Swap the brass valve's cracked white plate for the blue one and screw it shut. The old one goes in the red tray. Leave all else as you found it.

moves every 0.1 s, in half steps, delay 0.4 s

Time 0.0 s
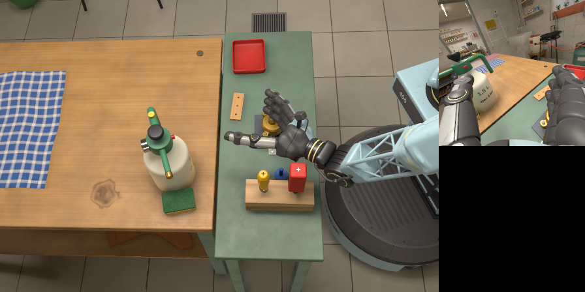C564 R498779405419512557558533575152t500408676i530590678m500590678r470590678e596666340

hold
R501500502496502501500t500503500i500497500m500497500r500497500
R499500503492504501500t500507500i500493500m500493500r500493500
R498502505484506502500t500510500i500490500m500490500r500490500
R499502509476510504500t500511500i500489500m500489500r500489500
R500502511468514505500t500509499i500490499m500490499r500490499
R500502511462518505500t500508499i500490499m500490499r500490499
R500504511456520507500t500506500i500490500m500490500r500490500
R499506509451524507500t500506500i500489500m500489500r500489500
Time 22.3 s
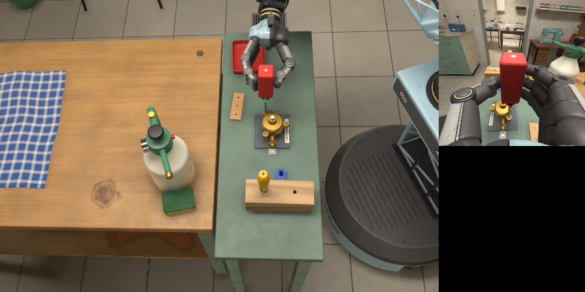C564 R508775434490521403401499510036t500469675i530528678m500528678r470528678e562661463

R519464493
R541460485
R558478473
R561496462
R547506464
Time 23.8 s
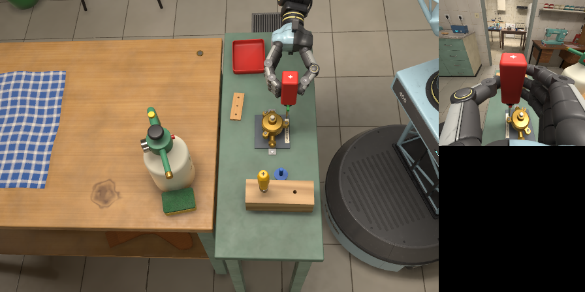C564 R524769424490522403401499510036t500469675i530528678m500528678r470528678e572651457

R501514502
R501526502
R498528501
R500524500
R500520500
R500518500
R500516500
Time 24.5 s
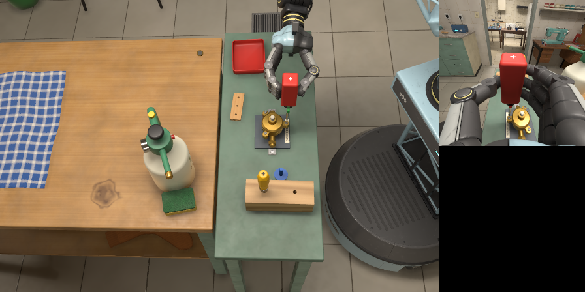C564 R524773425490522403401500510036t500469675i530528678m500528678r470528678e569654459

hold
hold
R500514500
hold
hold
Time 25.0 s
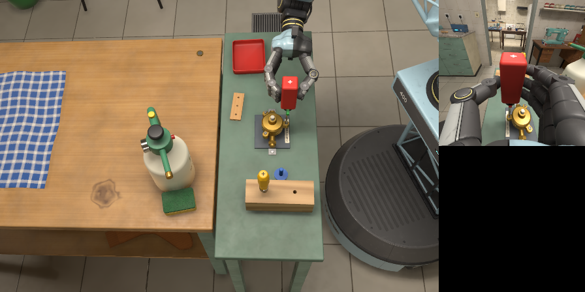C564 R524776425490521403401499510036t500469675i530528678m500528678r470528678e567656460

R499514498
hold
hold
hold
hold
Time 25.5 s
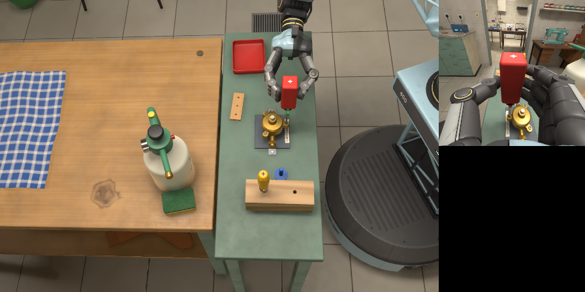C564 R524775425490521403401499510036t500469675i530528678m500528678r470528678e567656460

hold
R500514500
hold
R499514498
hold
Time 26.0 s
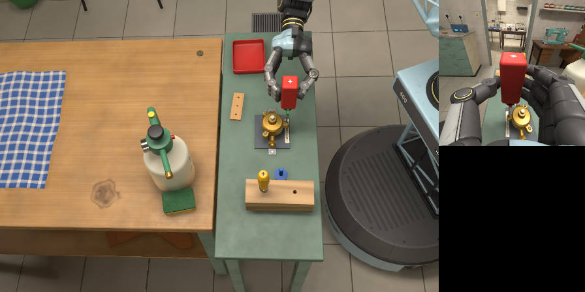C564 R524775425490521403401499510035t500469675i530528678m500528678r470528678e567656460

hold
hold
hold
hold
hold
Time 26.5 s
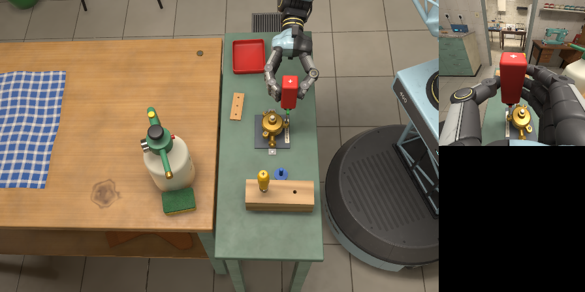C564 R524775425490521403401499510036t500469675i530528678m500528678r470528678e568655460

hold
R499514498
hold
hold
R498514501
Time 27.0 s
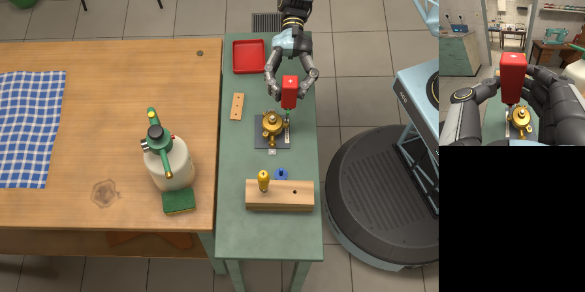C564 R524775425490521403401499510035t500469675i530528678m500528678r470528678e568655460

hold
hold
hold
hold
hold
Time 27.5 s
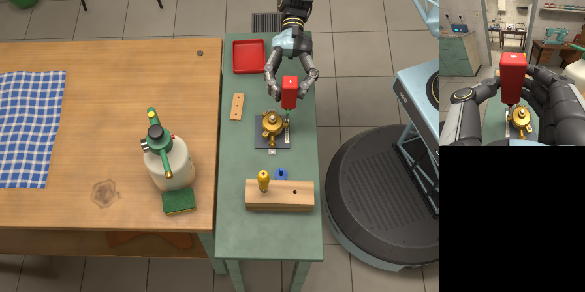C564 R524775425490521403401499510036t500469675i530528678m500528678r470528678e568655460

hold
hold
R499496498
R501478496
R502462476
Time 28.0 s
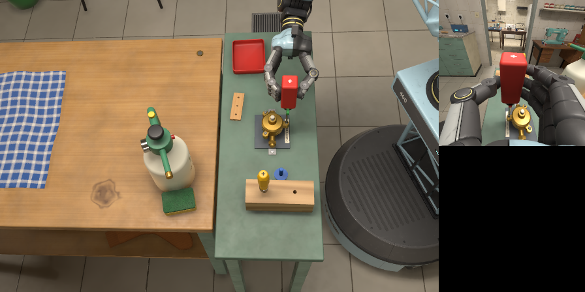C564 R524775425490521403401499510036t500469675i530528678m500528678r470528678e568655460

R503458454
R504470427
R504482409500498500500
R505486405
R505486405
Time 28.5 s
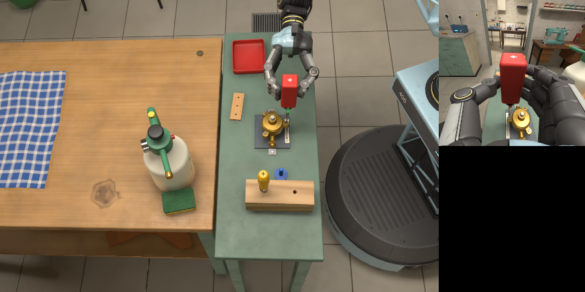C564 R524770421490522403401499510036t500469675i530528678m500528678r470528678e573650455

R505486405500498500500
R504486403
R502486404
R505488405
R505498413498498501500
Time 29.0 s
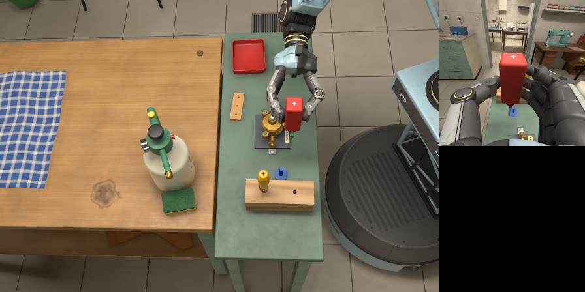C564 R525765397491522403400500509036t500469675i530528678m500528678r470528678e578644443

R504512427
R499520456500500500500
R500522483e476512492
R501518497
R500512500
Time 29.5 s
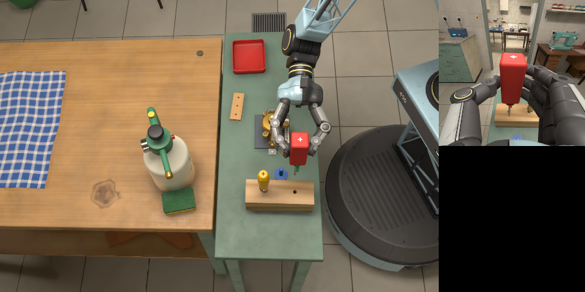C564 R526763371493522403400499507036t500469675i530528678m500528678r470528678e578642434

hold
R501502502
hold
R500500500
hold
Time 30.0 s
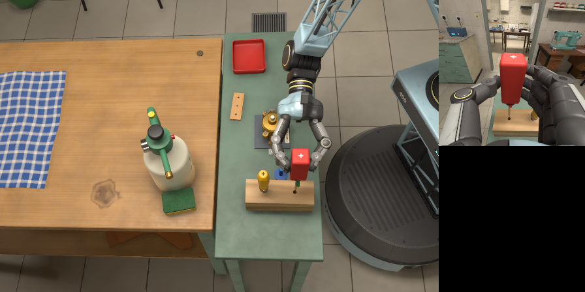C564 R526767367493522403400500507036t500469675i530528678m500528678r470528678e574644433

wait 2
R500510500
R500522500500502500500
R500526500
R501526502
R501532502
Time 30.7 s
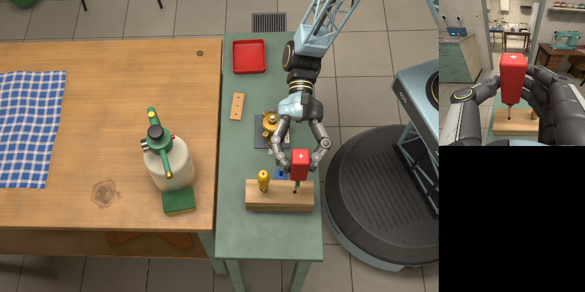C564 R526768367493522403400499507036t500469675i530528678m500528678r470528678e573645434

R500540500
R500548500
R500550500
R500544500
R500534500
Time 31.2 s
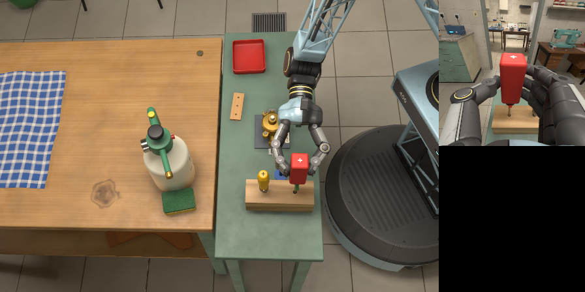C564 R526776368492522403400499508036t500469675i530528678m500528678r470528678e564651436

R500518500
hold
hold
Rt500521493i500489497m500489497r500489497
Rt500507498i500496499m500496499r500496499
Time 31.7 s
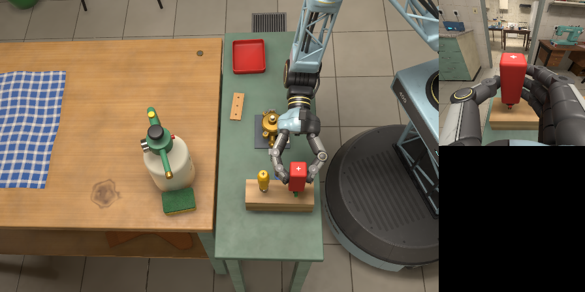C564 R526788367492522403400500508036t500469675i530528678m500528678r470528678e554659438

Rt500499500i500501500m500501500r500501500
hold
Ri500501500m500501500r500501500
Rt500500499i500501500m500501500r500501500
Rt500498500i500503500m500503500r500503500
R501496504t500493500i500508500m500508500r500508500
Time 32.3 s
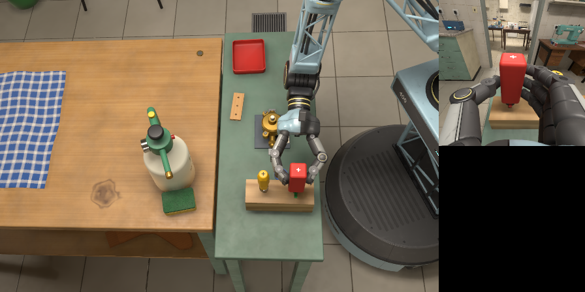C564 R526788367492522403400500508040t500467676i530530678m500530678r470530678e554659438

R502494518t500492501r500507500
R502490535502498499500t500495501i500505500m500505500
R502482552
R504478560502496499500
R503480552502496499500
R500486536
R502494516
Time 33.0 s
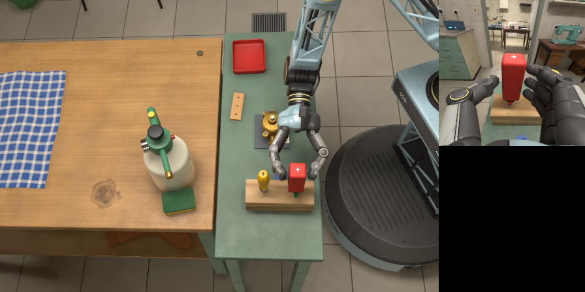C564 R526786373493523403400500508054t500460676i530537678m500537678r470537678e558656440

R500498506
hold
hold
Ri500501500
Rt500493502i500512502m500508502r500512502
